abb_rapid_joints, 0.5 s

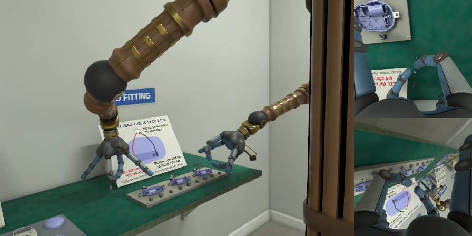R joints 75 55 -143 116 15 -16 17, 451 -22 953, 36 73 -58, 23 54 81, 14, tips 0 -16 162, 142 0 161, 0 17 163, -146 0 157. L joints 51 54 -97 78 59 -78 -19, 683 300 910, -4 -4 -100, -63 77 0, 12, tips 0 16 163, 146 0 158, 0 -16 163, -146 0 158. Torso joints 598. Base. Camera -319 847 1302, 74 -66 -13, -67 -74 -4
T_ROB_R: MoveAbsJ [75.4,55.2,-142.9,115.9,15.3,-16.5,16.9], vmax, fine, tool0;
T_ROB_R: g_MoveTo 13.6;
T_ROB_R: Set_thumb [0.0,-16.3,162.5];
T_ROB_R: Set_index [142.5,0.0,160.7];
T_ROB_R: Set_middle [0.3,16.9,162.7];
T_ROB_R: Set_ring [-146.2,-0.2,157.2];
T_ROB_L: MoveAbsJ [51.2,54.5,-97.3,77.5,59.1,-77.7,-18.7], vmax, fine, tool0;
T_ROB_L: g_MoveTo 12.4;
T_ROB_L: Set_thumb [0.0,15.8,163.1];
T_ROB_L: Set_index [145.9,-0.2,157.6];
T_ROB_L: Set_middle [0.2,-16.2,162.7];
T_ROB_L: Set_ring [-146.0,0.0,157.7];
Set_torso [597.9];
Set_base [0.0,0.0,0.0];

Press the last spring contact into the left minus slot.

T_ROB_R: MoveAbsJ [76.7,54.6,-144.1,114.6,15.5,-12.4,16.9], vmax, fine, tool0;
T_ROB_R: g_MoveTo 13.7;
T_ROB_R: Set_thumb [0.0,-16.0,162.8];
T_ROB_R: Set_index [145.5,0.0,157.5];
T_ROB_R: Set_middle [0.4,17.0,162.9];
T_ROB_R: Set_ring [-146.0,-0.2,157.9];
T_ROB_L: MoveAbsJ [50.9,54.3,-97.8,77.2,58.3,-77.1,-18.8], vmax, fine, tool0;
T_ROB_L: Set_index [146.0,-0.2,158.1];
T_ROB_L: Set_middle [0.2,-16.1,162.8];
T_ROB_L: Set_ring [-146.1,0.0,157.8];
Set_base [0.1,0.0,0.0];
